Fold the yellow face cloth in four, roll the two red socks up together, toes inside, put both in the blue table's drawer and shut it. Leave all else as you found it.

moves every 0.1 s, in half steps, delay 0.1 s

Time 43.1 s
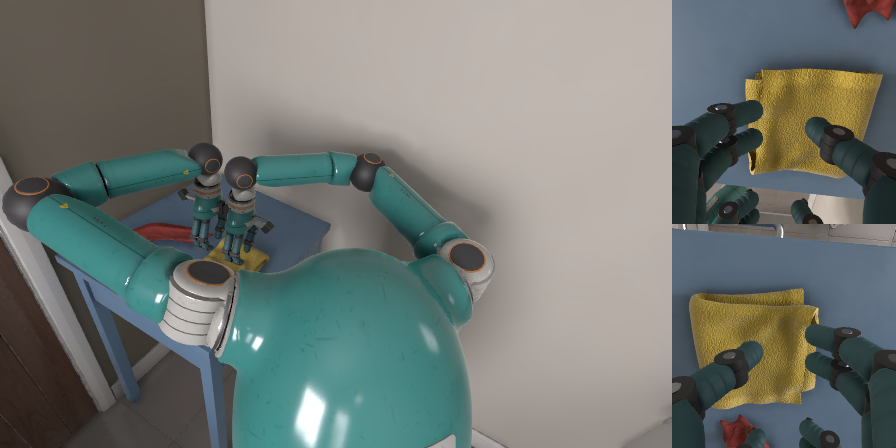C537 R466656414500600499463499407030t500476646i512523646m488523647e536599436 L444657423500600500537500593030t500524646i512477647m488477647e392600368

B455515445
B458514449
B469510461
B485505480
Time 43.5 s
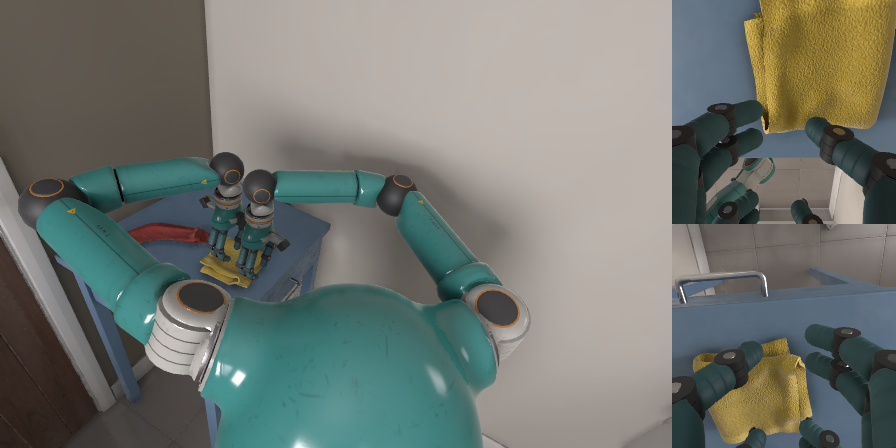C537 R479656401499600500448500414030t500476646i512523646m488523647e553599411 L458656414500600501552499586030t500524646i512477647m488477647e399600370

hold
hold
hold
hold
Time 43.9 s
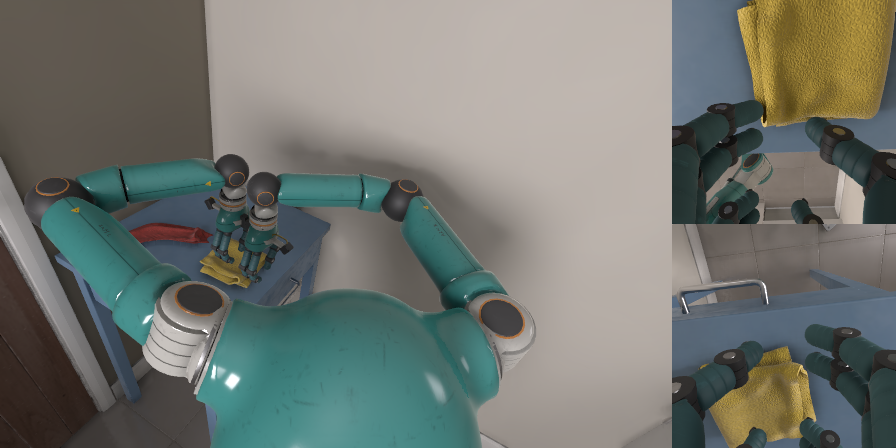C537 R479656402500600500448500415030t500476646i512523646m488523647e553599410 L459656415500600500553500585030t500524646i512477647m488477647e399600370

hold
hold
hold
R511510504498518508500 L490502512502474501500t500504500i500496500m500496500
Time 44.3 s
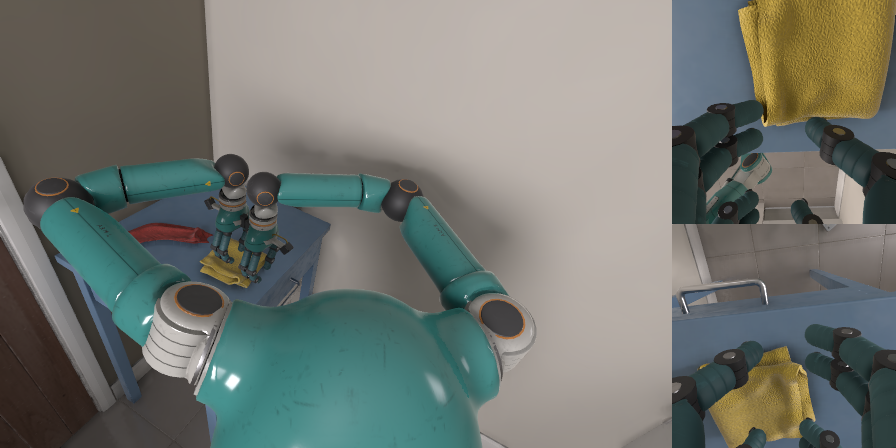C537 R479656402500600500448500415030t500476646i512523646m488523647e553599410 L459656415500600500553500585030t500524646i512477647m488477647e399600370

R520520509495536515500 L480504523503446503500
R527526513494542519500 L475506532503436503500
R532528512496542520500 L474506536504436501500
R536532513496542520500 L468508540504436501500
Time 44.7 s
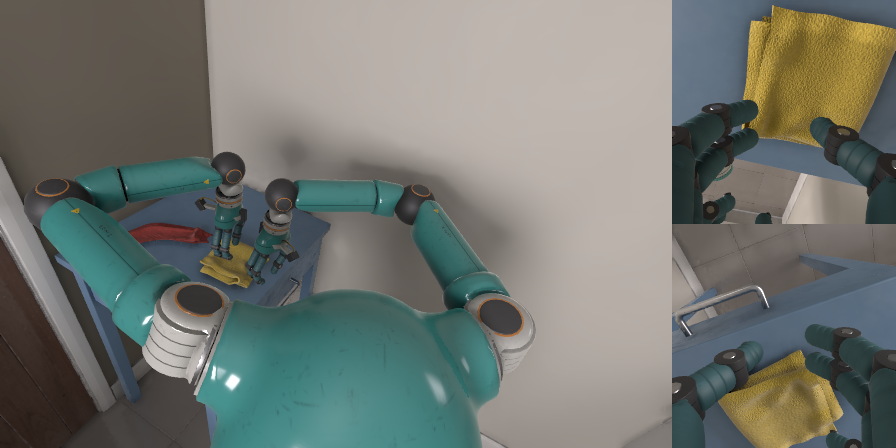C537 R484661404486599499426489434030t500476646i512523646m488523647e566604414 L454657421498600503511498599038t500528646i512473647m488473647e399601370

R538534514494542519500 L466508542503436503500
R537538516494542519500e575528507 L467508544503438503500
R539538516494542519500 L466508548503438503500
R539538515494542519500 L464508547503436503500
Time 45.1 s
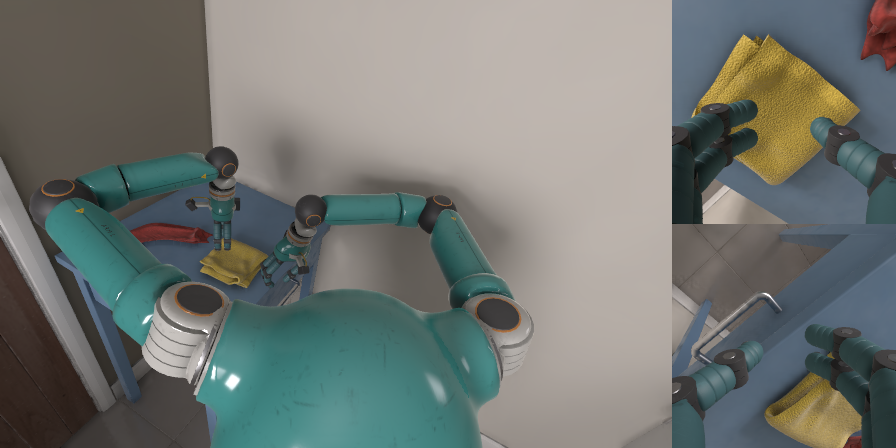C537 R492669408472596501412475460030t500476646i512523646m488523647e582611416 L446659430495600503464495593038t500528646i512473647m488473647e400602372

R539540515495542517500 L463510545503436503500
R539538515495542517500 L465508545505438504500e510500514
R538536514494542519500 L465508545505438504500
R536534513494544519500 L467506544504436501500
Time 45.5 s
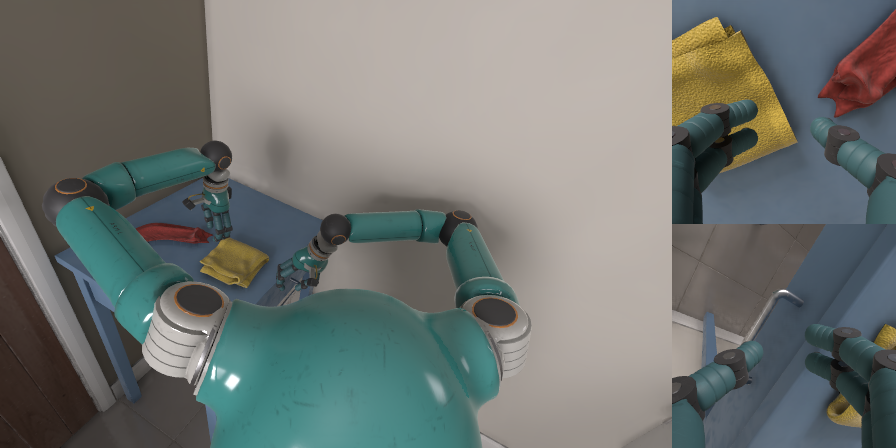C537 R500676411462592507408463487030t500476646i512523646m488523647e594618415 L439661439492600503429492570038t500528646i512473647m488473647e402603375

R534532513494544519500 L470506541504436501500
R531530510494542519500 L472506535503438503500
R527526508496542520500 L476506530503438503500
R521522507496542518500e536538478 L480504525505436504500
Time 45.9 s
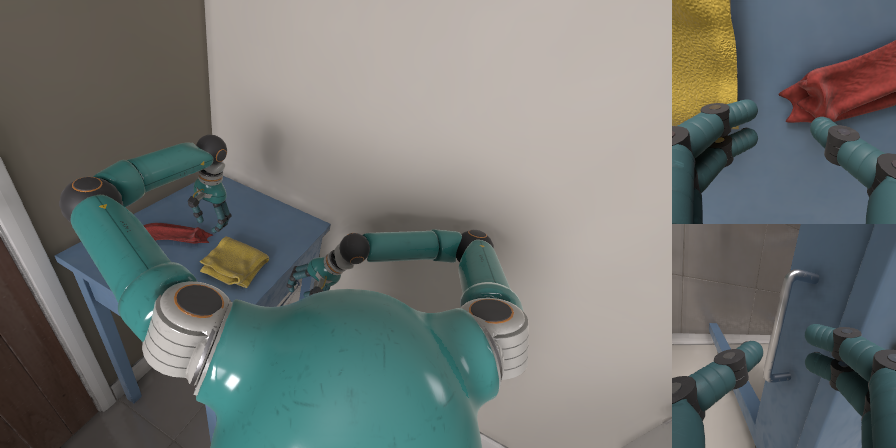C537 R507684414451585519417448521030t500476646i512523646m488523647e609630409 L432662448490599501403490524038t500528646i512473647m488473647e407605380

R517518505495540517500 L483504522505440504500
R510510503496526511500 L491502514502464501500
L499502504500488500500
hold
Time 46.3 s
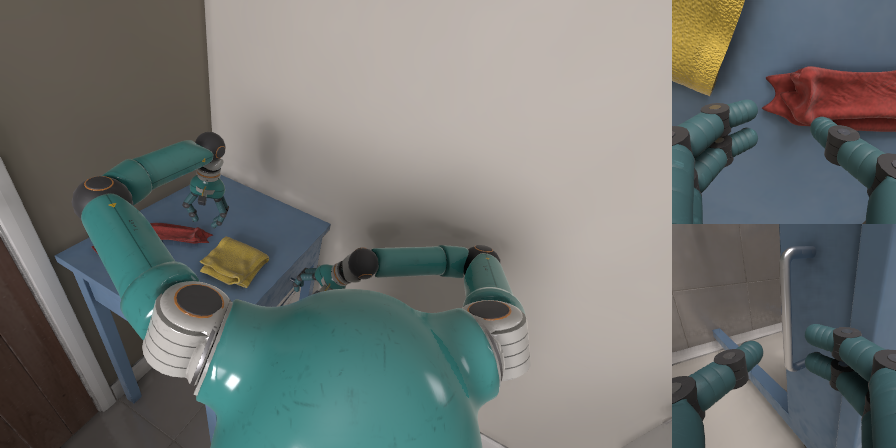C537 R510686415449582526428442538030t500476646i512523646m488523647e613635406 L430663451488599499401488495038t500528646i512473647m488473647e409605382

hold
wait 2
R498500499 L498498499
hold
hold
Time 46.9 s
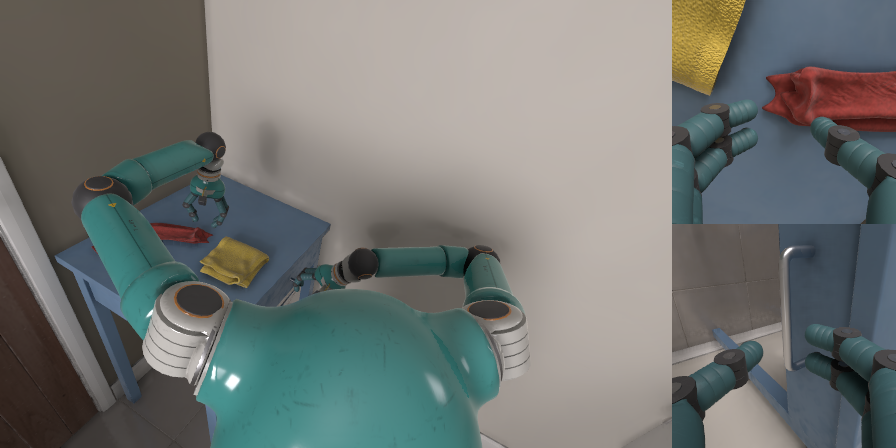C537 R509686414449582526427442538030t500476646i512523646m488523647e613635406 L430663451488599499401488495038t500528646i512473647m488473647e409605382

hold
L486542491t500506500i500494500m500494500
L476580484
L481574488
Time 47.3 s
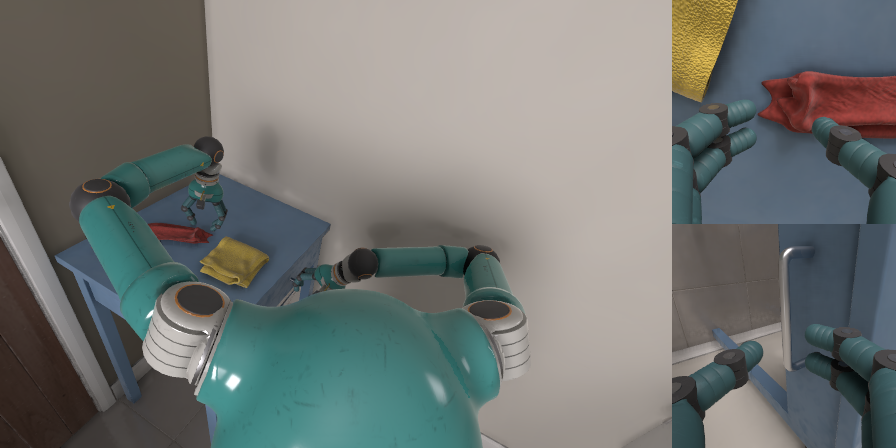C537 R509686414449582526427442538030t500476646i512523646m488523647e613635406 L427671449488599499401488495046t500532646i512469647m488469647e407609381

L495542496
R500498500 L503522499
L500514500t500499500i500501500m500501500
L496512499t500495499i500502500m500503500
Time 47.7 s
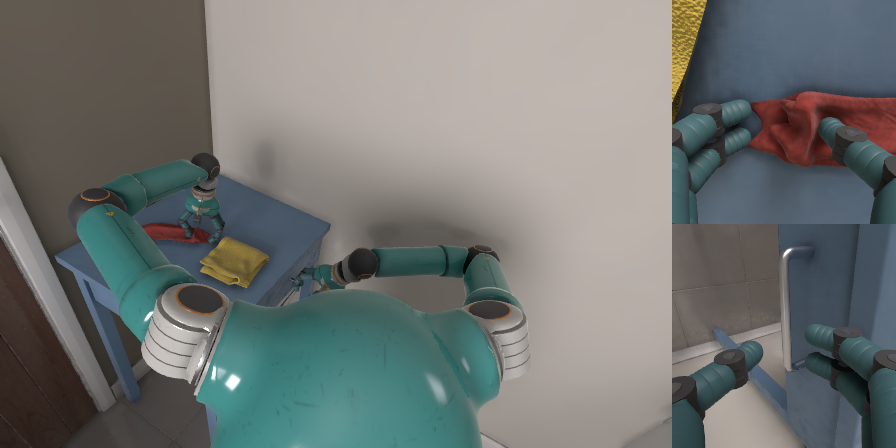C537 R509686414449582527427442538030t500476646i512523646m488523647e613635406 L426676449488599500401488495048t500534646i512469646m488468646e406611380

L492512499500500500500t500490498i500505500m500506499
L488512498t500486496i500509498m500510498
L486512498t500489497i500509499m500510498
L488510498498500499500t500490497i500509499m500510498
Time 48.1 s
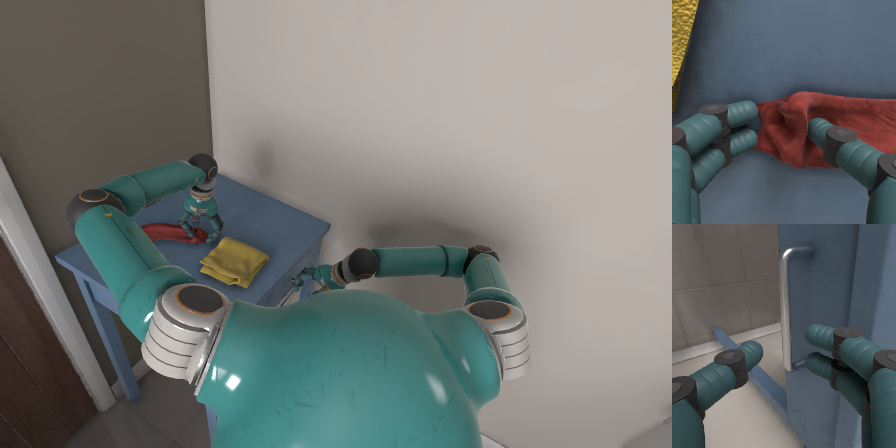C537 R509686414449582527427442538030t500476646i512523646m488523647e613635406 L425677449489599500401489495030t500523643i512476644m488475645e406611380

L490506499t500495500m500506500
L490506499500500500500t500493499i500506500m500506500
L490506499t500493499i500506500m500507500
L490506499500500500500t500493498i500506500m500507499
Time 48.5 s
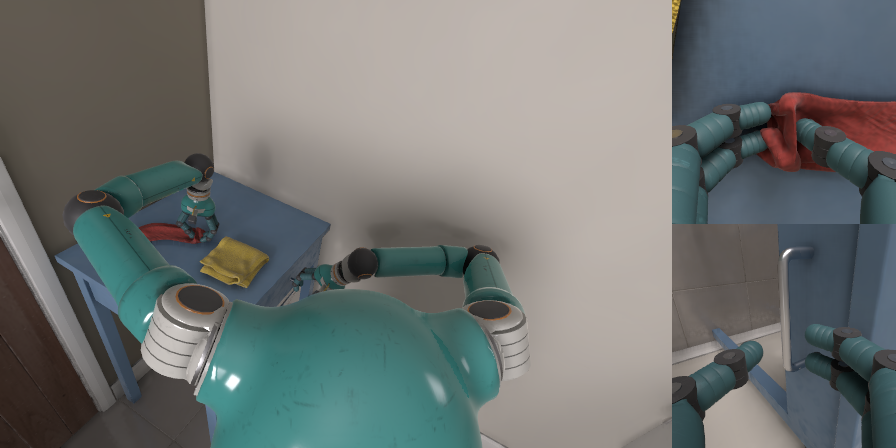C537 R509686414449582526427442538030t500476646i512523646m488523647e613635406 L424677449490600500401490496014t500514642i512484643m488483644e405611379

L490504499t500494499i500506500m500506499
L490504499501500498500t500494499i500505500m500505499
L489504501t500495499i500504500m500505499
L490504499t500495499i500504500m500505499
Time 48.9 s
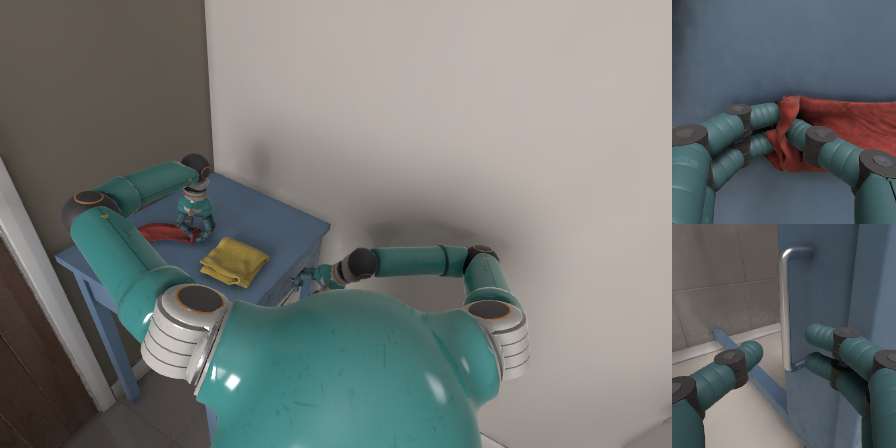C537 R509686414449582527427442538030t500476646i512523646m488523647e613635406 L422678448492600500400492496001t500508641i512490643m488489644e404611378

L492504499499500497500i500504499m500506499
L490506499t500495499i500504499
L490506499i500505499m500507498
hold
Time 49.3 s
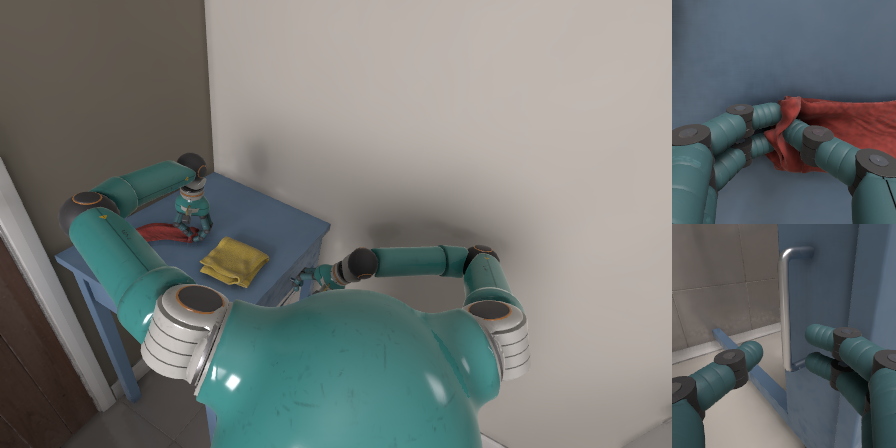C537 R509686414449582527427442538030t500476646i512523646m488523647e613635406 L420678448493600500400493496000t500507641i512491643m488489644e404611378

L494504498t500495498
L492488499500500494500t500494498i500506499m500508498
L485470500500500485500
L479456500501500484500i500506498
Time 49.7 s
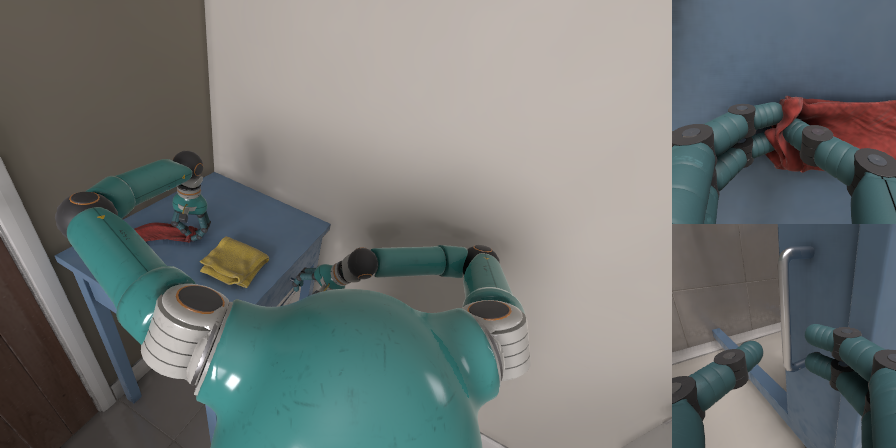C537 R509686414449582526427442538030t500476646i512523646m488523647e613635406 L419676448496600500400496496000t500507642i512492644m488490645e403611377

L477454499502500482500t500492497i500506498m500509497
L471468499500500479500
L463484499500500475500
L458494499500500473500t500492496i500507497
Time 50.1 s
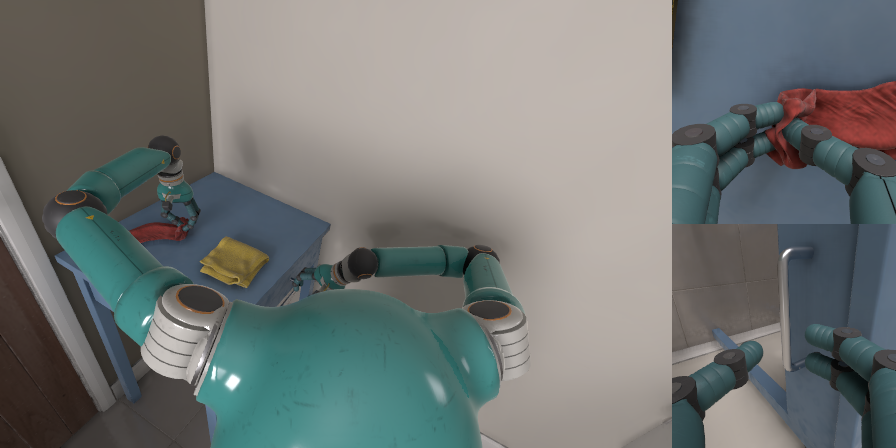C537 R509686414449582527427442538030t500476646i512523646m488523647e613635406 L413668448514599501401514496000t500507642i512492645m488490646e401609373

L454500498502498475500m500510496
L454514498502500480500
L454528498501500484500
L461538498501500484500
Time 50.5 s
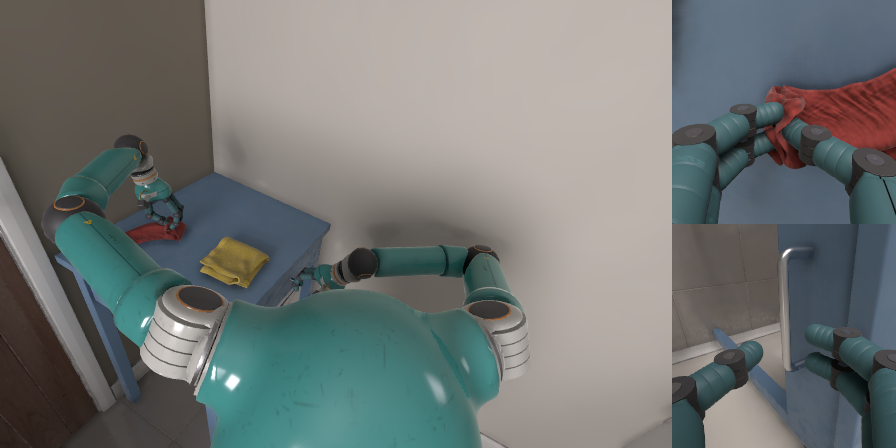C537 R509686414449582527427442538030t500476646i512523646m488523647e613635406 L403670447530595502405530496000t500507642i512492645m488490646e401613374

L466534500500500485500t500492497
L479522500501500492500t500497499i500503499m500505498
L492506499t500506502i500496501m500498500
L496498499t500512503i500491502m500493501
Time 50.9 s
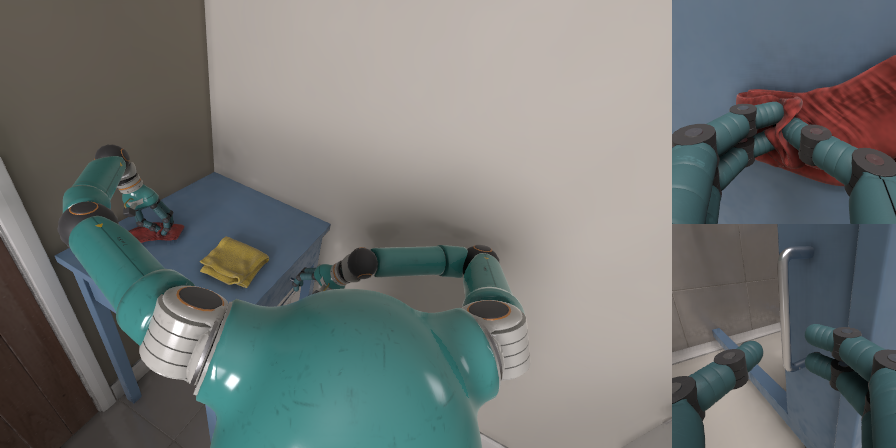C537 R509686414449582527427442538030t500476646i512523646m488523647e613635406 L399675447537593502407537496000t500508643i512491645m488489646e403616376

L496492501499500504500t500510503m500495501
L497474501499500516500t500511502i500490501m500491501
L504456501498500533500t500505500i500495500m500496500
L515454499499500544500t500504500i500496500m500495500
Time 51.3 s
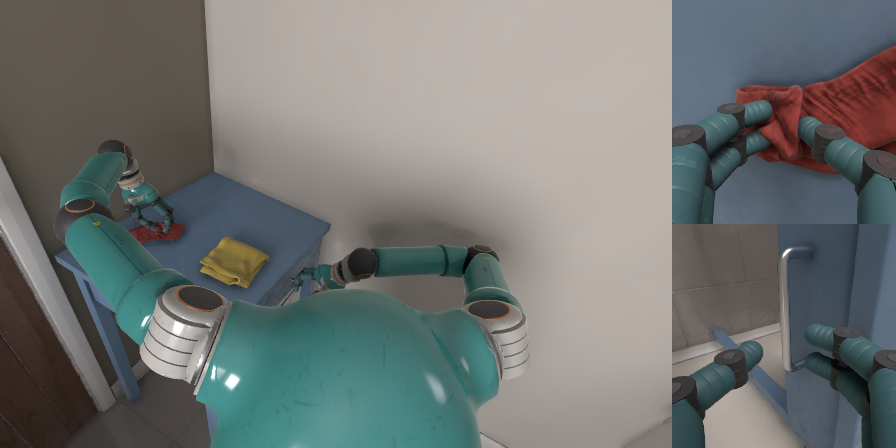C537 R509686415449582526427443538030t500476646i512523646m488523647e613635406 L398671447529596502404529496020t500519646i512482647m488482647e402614376

L527464500498500546500i500498500
L539474502498500546500e503466503
L547478502498500547500e514472517
L547484502498500547500e521482526
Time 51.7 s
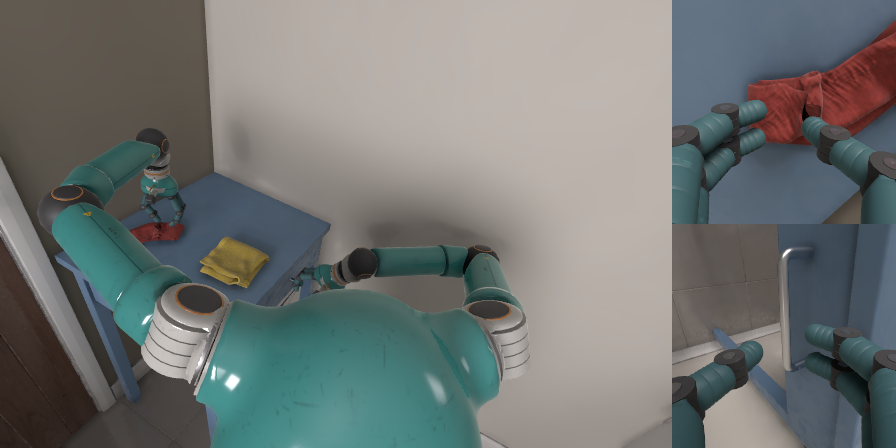C537 R509686414449582527427442538030t500476646i512523646m488523647e613635406 L404664448495600500400495496026t500522646i512479647m488479647e401606373

L539488502497500543500e524492529
L521494500498500527500e517496520
L506498500e506496506
hold
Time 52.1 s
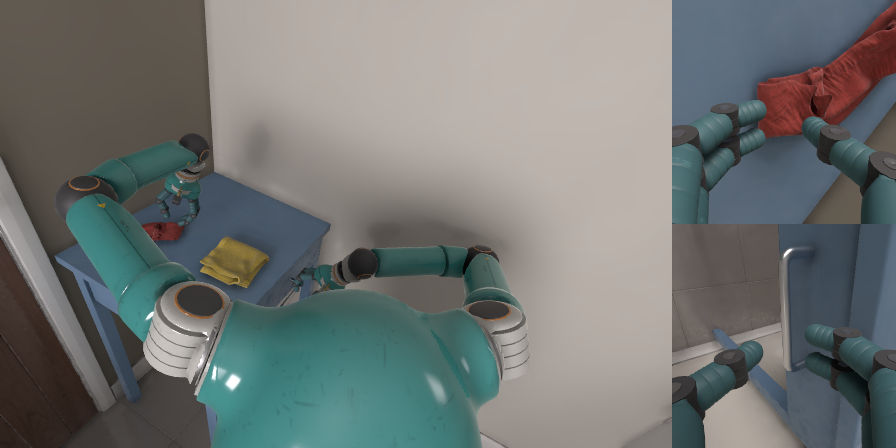C537 R509686414449582526427443538030t500476646i512523646m488523647e613635406 L410661448469595498405469496026t500522646i512479647m488479647e405603378

hold
L500502500500500500500
L500502500
L498524508
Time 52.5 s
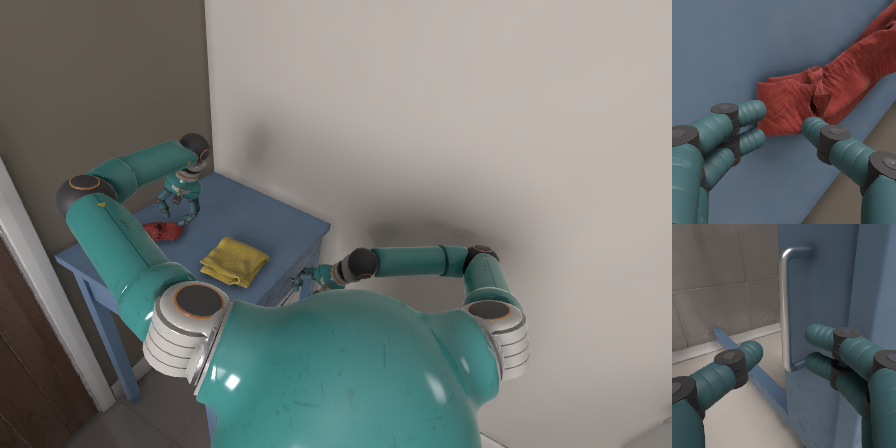C537 R509686414449582527427442538030t500476646i512523646m488523647e613635406 L410661448469595499405469496026t500522646i512479647m488479647e405603378

L495564522
L495578523
L496556513
L499530504
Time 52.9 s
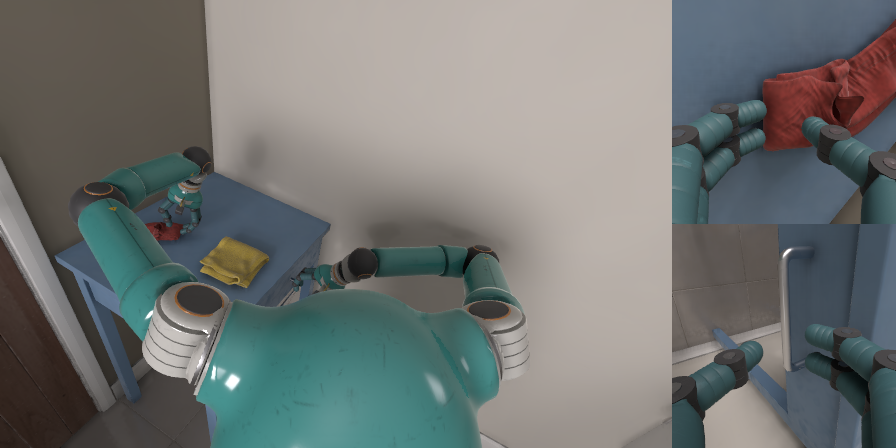C537 R509686415449582526427443538030t500476646i512523646m488523647e613635406 L409673452469595498405469496026t500522646i512479647m488479647e407608381

L500518500
L498510499501500498500t500497499i500503499m500503499
L494510500499500496500t500491497i500506498m500506498
L490510499500500494500t500486495i500509497m500509497
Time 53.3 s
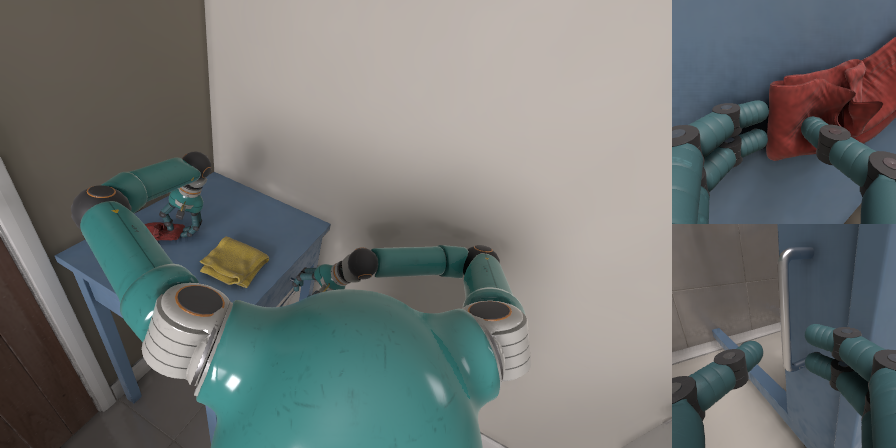C537 R509686414449582527427442538030t500476646i512523646m488523647e613635406 L408676452471596499404471496019t500519645i512483645m488482645e407610381

L488506498501500492500t500486495i500509498m500509498
L488504498501500492500i500507498m500507498
L492504499501500492500t500493498i500506499m500506499
L492504499499500489500t500494498i500505499m500505499
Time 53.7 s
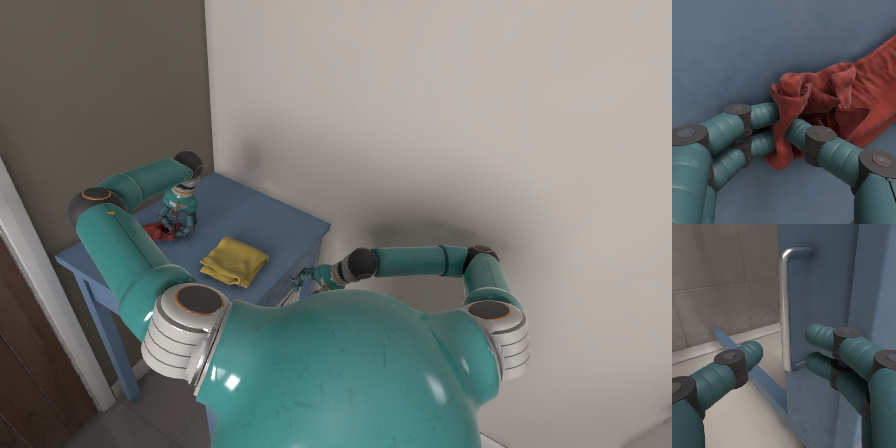C537 R509686414449582526427442538030t500476646i512523646m488523647e613635406 L406677452476597499403476495002t500509641i512490644m488489644e406610380

L490504499499500489500i500505499m500505499
L492506499t500494498i500506498
Lm500506498
L496496499500498494500
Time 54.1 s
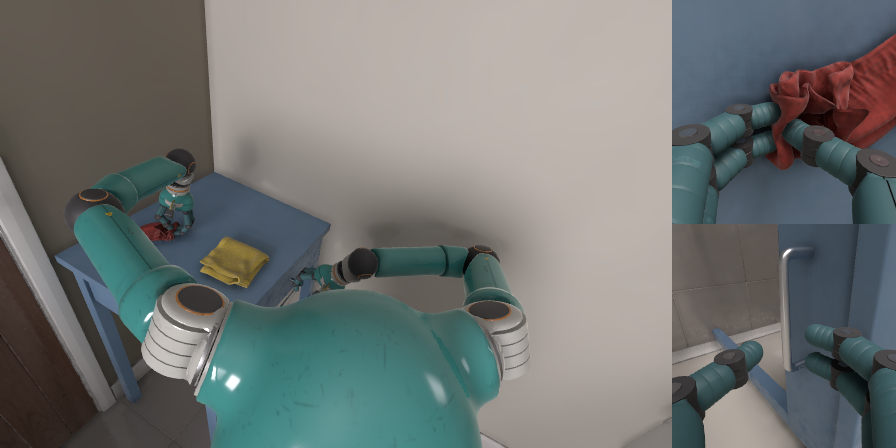C537 R509686414449582527427442538030t500476646i512523646m488523647e613635406 L405677452481598499402481496000t500507641i512490644m488490644e406611379

L496480499502496486500t500494498i500507498
L494460498504494482500
R500500500 L492438498504492480500m500506498
L492434498505492478500
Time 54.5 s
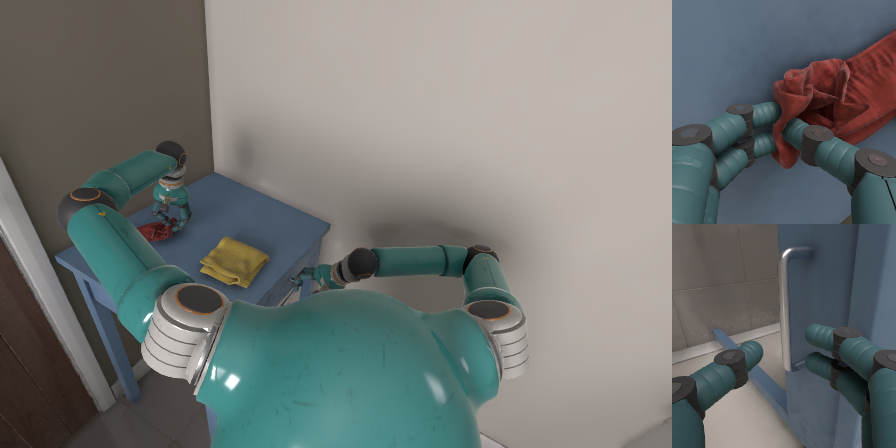C537 R509686414449582526427442538030t500476646i512523646m488523647e613635406 L405671452491600501401491492000t500507642i512490645m488491644e404609378

L490446497503492478500t500493497i500508497
L484470497504494480500m500506498
L471494493510492482500
L457514489512490481500m500507498
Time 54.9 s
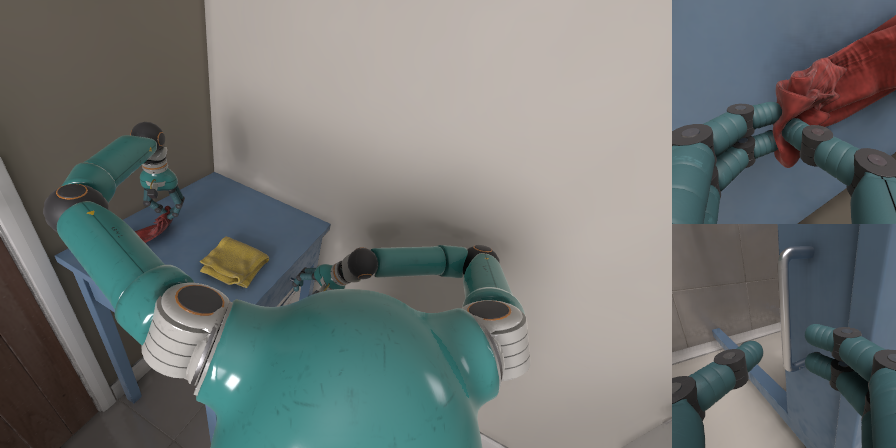C537 R509686415449582526427442538030t500476646i512523646m488523647e613635406 L402662451506600505401507486000t500507642i512490645m488491644e402606375

L449522484513490479500
L448528486512492481500
L450536486511496487500t500492497
L457538489510498488500i500508497
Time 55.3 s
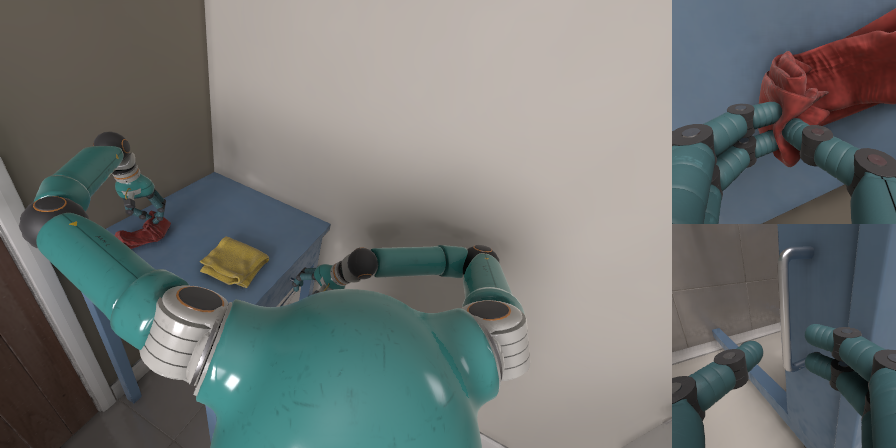C537 R509686414449582526427442538030t500476646i512523646m488523647e613635406 L390668448521597515404523482000t500507642i512491645m488492645e396609366

L466534489509498490500m500507497
L475524492507500492500t500494498i500507498m500506498
L487510496t500501500i500501499m500500499
L496500499t500509503i500494501m500493501
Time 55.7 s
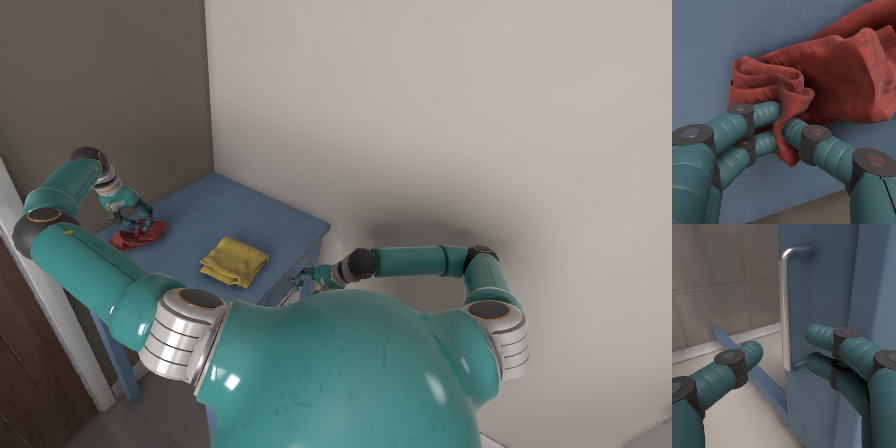C537 R509686414449582527427442538030t500476646i512523646m488523647e613635406 L385673446526594520406530483000t500507643i512490646m488491645e395612364

L498498499t500512503i500492501m500491501
L498486499496498507500t500514502i500490501m500489501
L501464503486498519500t500508501m500493501
L515452505477496533500t500506500i500494500m500494500
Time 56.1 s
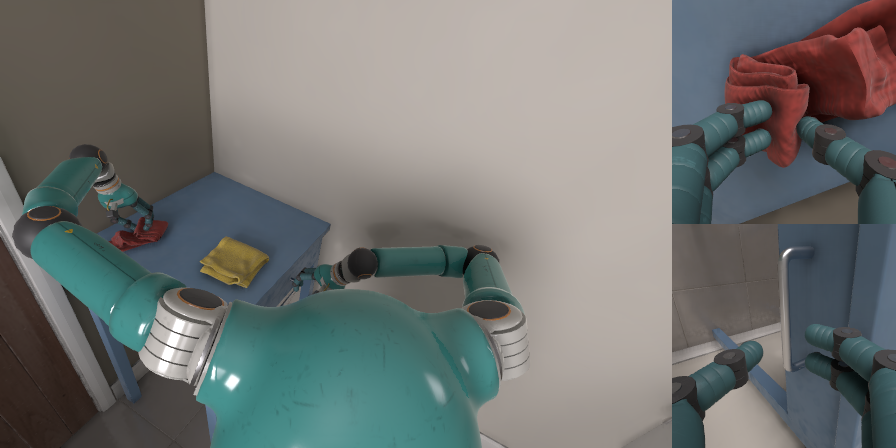C537 R509686414449582527427443538030t500476646i512523646m488523647e613635406 L385669446520597516405523481023t500521645i512481647m488481646e395610366

L539460510474496548500m500496500
L556472516473496559500
L564480518474496561500
L552486514480496548500
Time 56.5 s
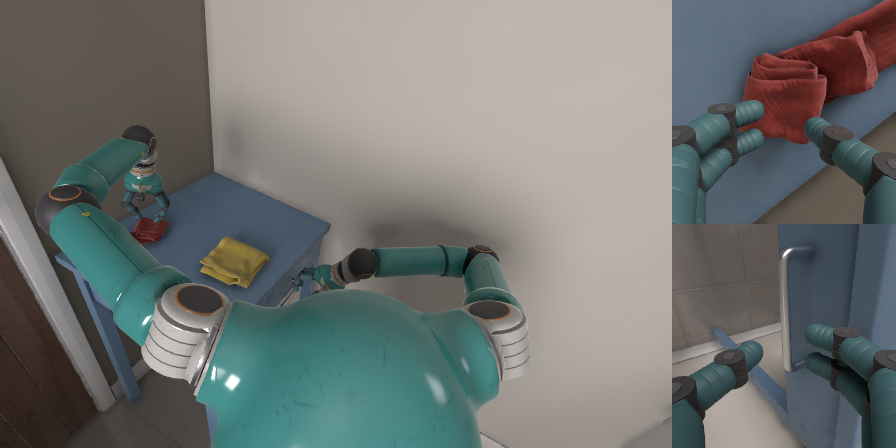C537 R509686414449582527427442538030t500476646i512523646m488523647e613635406 L392663448486599499404486477029t500524645i512477647m488477646e400605372

L525492508490498524500
L504498501498500506500
hold
hold
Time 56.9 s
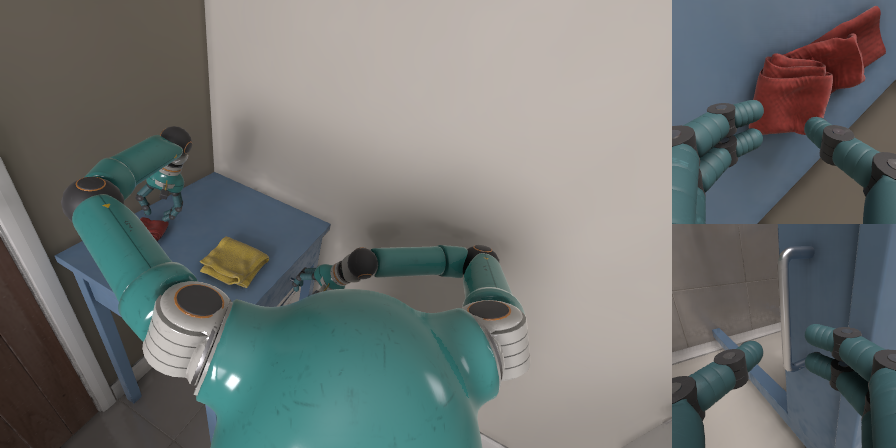C537 R509686414449582526427442538030t500476646i512523646m488523647e613635406 L397661449470595493408469477030t500524645i512477647m488477646e406604380

hold
hold
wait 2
L497532501500516500500
L495562503500530500500
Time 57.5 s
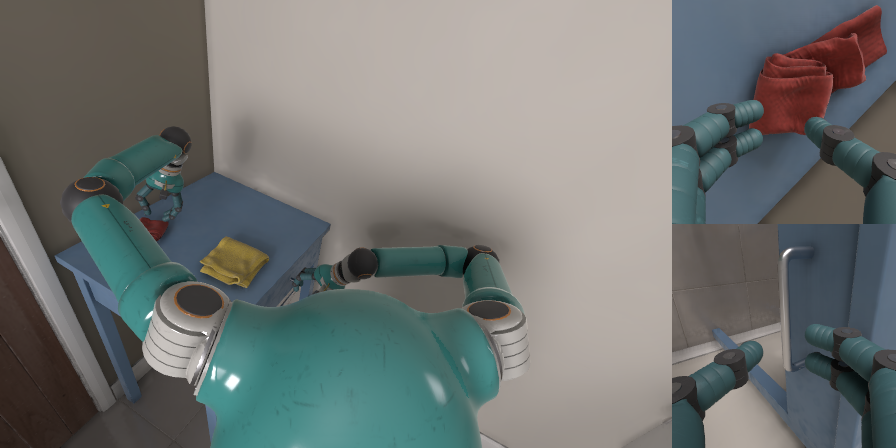C537 R509686414449582527427442538030t500476646i512523646m488523647e613635406 L397662449470595493407469478030t500524645i512477647m488477646e406604380

L495564503500528500500e492516493
L499546502500522500500
L500530500
L500522500
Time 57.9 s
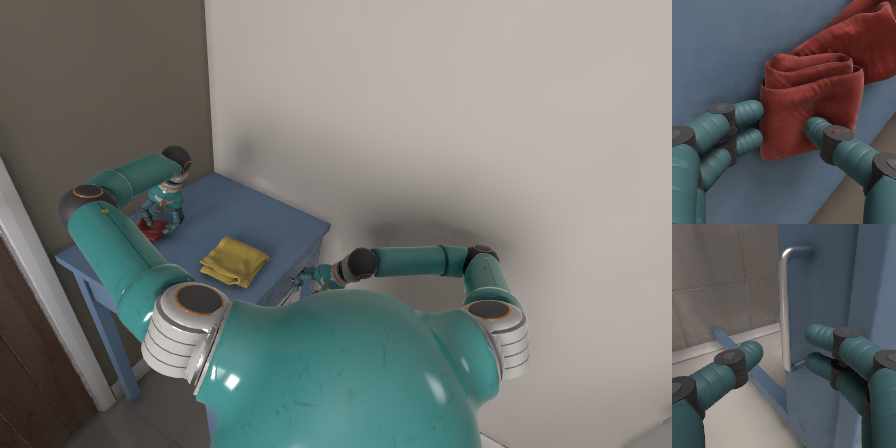C537 R509686415449582527427442538030t500476646i512523646m488523647e613635406 L396674450469595499405469497030t500524645i512477647m488477646e404608378

L500514500
L500510500501500498500t500497500i500503500m500503500
L496508499501500496500t500495499i500503500
L492508499499500496500t500489497i500507499m500506499
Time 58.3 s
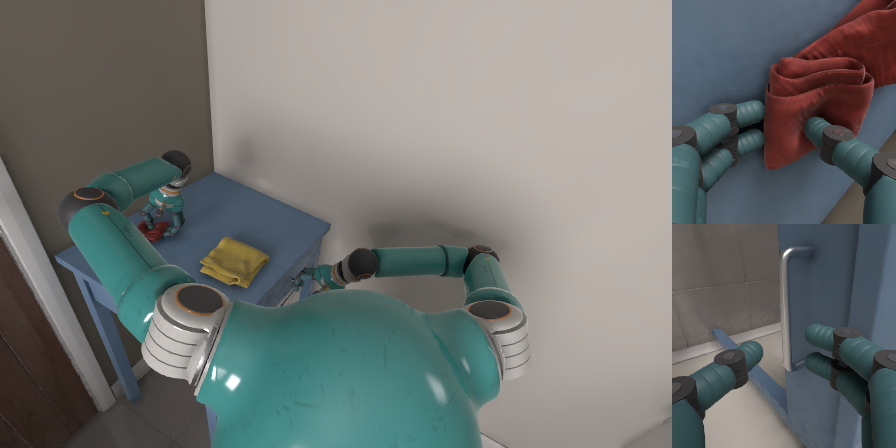C537 R509686414449582527427442538030t500476646i512523646m488523647e613635406 L396676450470596499405470497025t500522645i512480646m488480646e404609377

L490508499500500494500t500485494i500510497m500510497
L492508499500500494500t500487495i500510497m500510497
L494504500500500494500t500490497i500508498m500508498
L496504501500500494500
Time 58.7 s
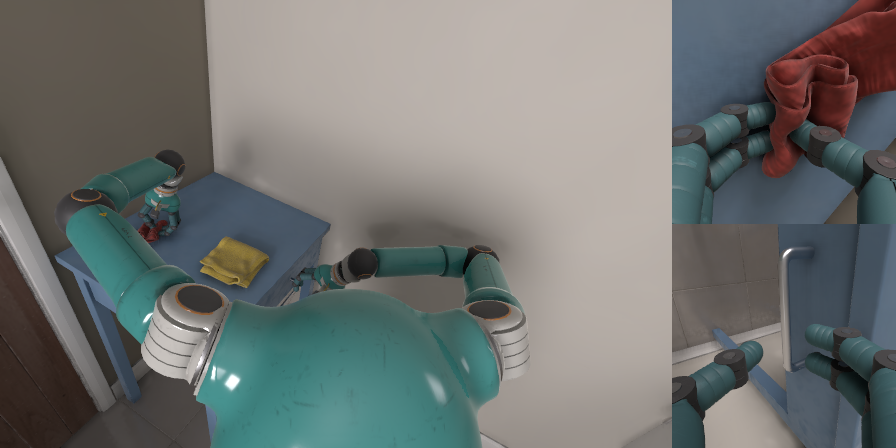C537 R509686414449582526427442538030t500476646i512523646m488523647e613635406 L395677450474597499404474497007t500512641i512488644m488488644e403610377

L494506500500500494500t500493498i500506499m500505499
L494506500501500492500t500492498
L492508498499500491500i500507498m500506499
L492508498498500493500
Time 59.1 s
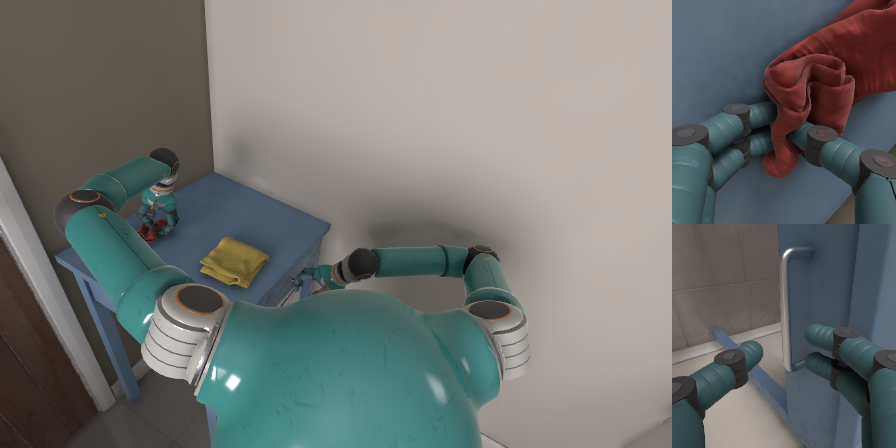C537 R509686414449582527427442538030t500476646i512523646m488523647e613635406 L394677450479598500402479497005t500510642i512488645m488488644e403610377

L496508499499500496500t500492497i500508497m500507498
L496506499501496496500
L494496498503486490500m500508497
L491482495503474484500
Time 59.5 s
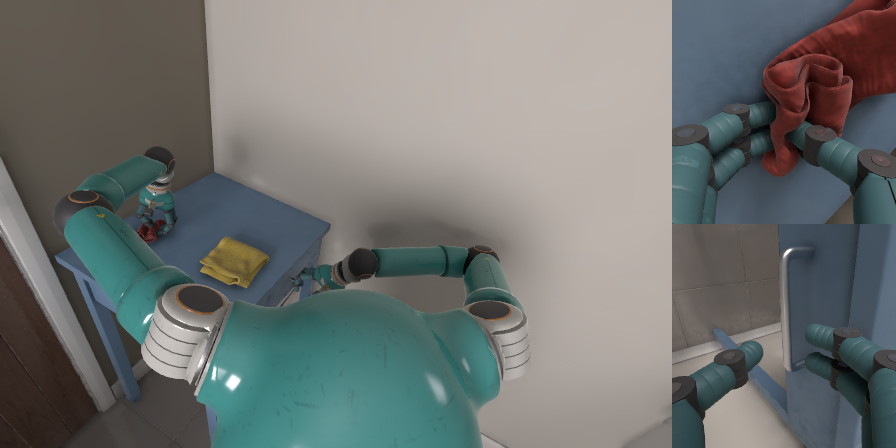C537 R509686414449582527427442538030t500476646i512523646m488523647e613635406 L393676450483598500402483495004t500509642i512488645m488488645e403610376

L488464492504468480500i500509497
L486450491505468478500
L485454489505468478500
L485466489507468479500t500491497
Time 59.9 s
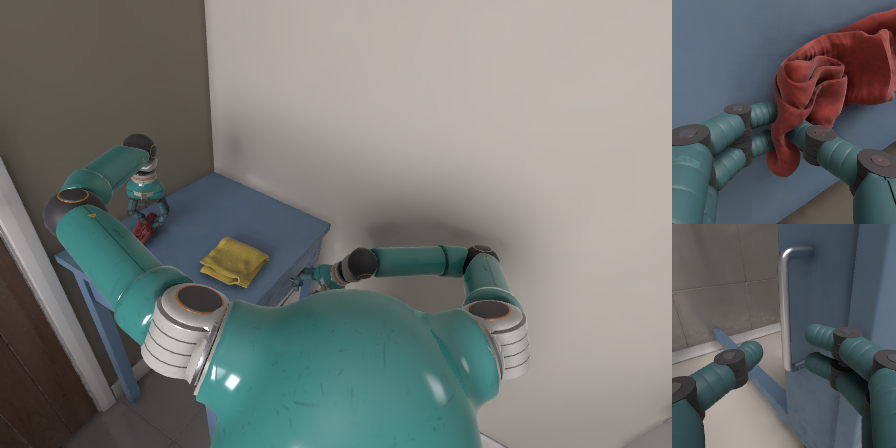C537 R509686414449582527427442538030t500476646i512523646m488523647e613635406 L391668448497600501404498472004t500510642i512489645m488489645e401608374

L483482486508468482500
L480496483509468484500
L477502480511466485500i500509497m500508497
L476502478511466485500t500491496
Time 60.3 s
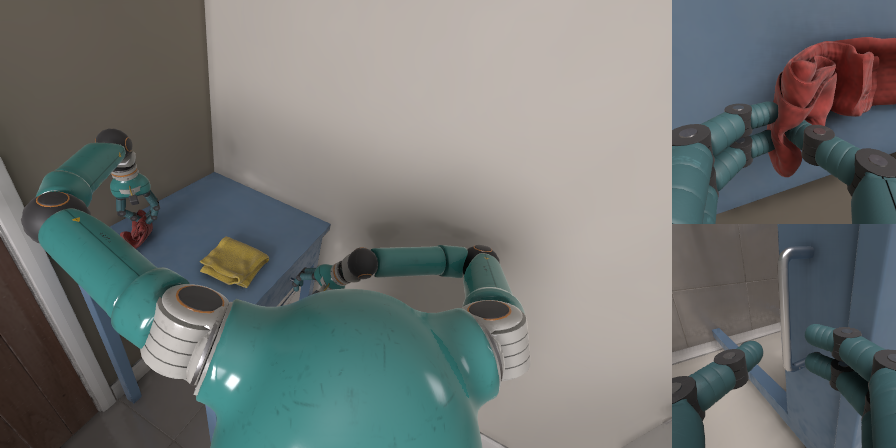C537 R509686414449582526427442538030t500476646i512523646m488523647e613635406 L388665445509599509414512450003t500509643i512489645m488489645e397606368

L474504477511468485500
L472508476511470485500
L469516471511478487500
L464524468510486488500
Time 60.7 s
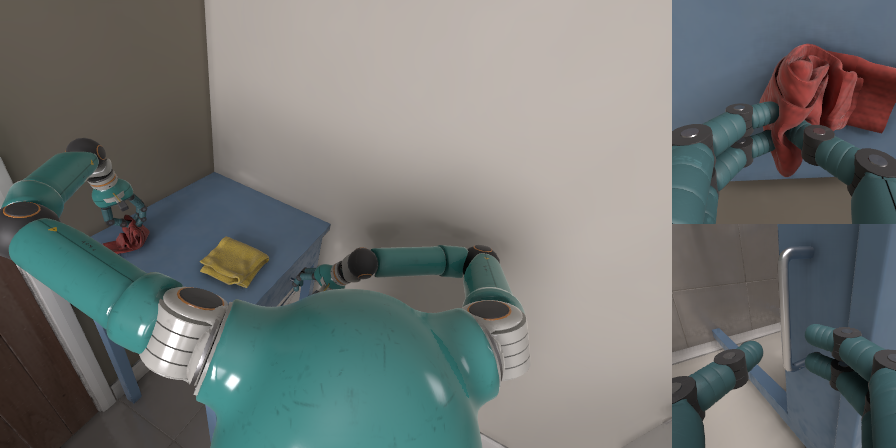C537 R509686414449582526427442538030t500476646i512523646m488523647e613635406 L381667439518596521431528433003t500509643i512489645m488489645e391605355

L466528468510490488500
L471526474510490488500
L482516484506494494500t500495498i500505498m500504499
L490504493503498499500t500504501i500498500m500498501
